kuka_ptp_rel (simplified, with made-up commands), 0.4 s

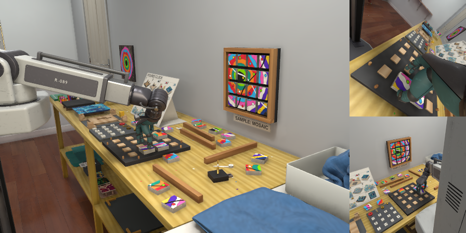R joints 14 74 67 32 -96 -127, 511 -21 858, 1 2 -100, -34 94 2, 61, tips 15 10 122, 24 87 123, 6 85 123, -8 28 66, -17 31 58. Torso joints 704. Base. Camera 375 -1196 1289, 22 94 -26, 97 -23 -4

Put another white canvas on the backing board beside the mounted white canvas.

PTP_REL {A1 -2.51, A2 -0.93, A3 1.2, A4 4.01, A5 -0.71, A6 2.35}
GRIP(68.2)
SET_ring({ring_x -0.6, ring_y 1.6, ring_z 7.7})
SET_little({little_x -0.2, little_y 1.1, little_z 6.8})
